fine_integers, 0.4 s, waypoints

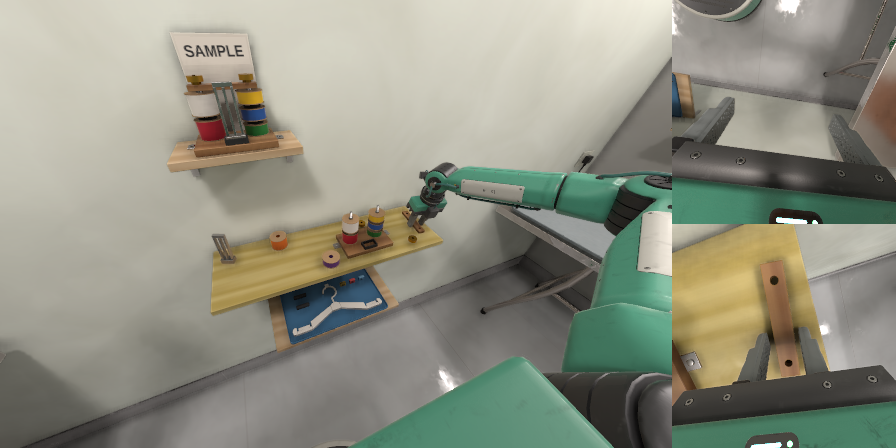R 620 -530 15, 26 -2 -97, -12 -99 -1, 34. L 365 436 175, 0 0 -100, 0 100 0, 110. Base. Head -21 38. Camera 134 -31 510, 73 -29 -62, -36 -93 0
62023,-52995,1479,31068,-1882,4048,3392,36506,43624,17514,1,-31395,3,11000,0,0,0,-3720,6675

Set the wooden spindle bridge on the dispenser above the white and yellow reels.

62111,-52950,1590,31041,-2017,4076,1785,36481,43681,17492,2,-31405,4,11000,-32,-19,1,-3707,6675
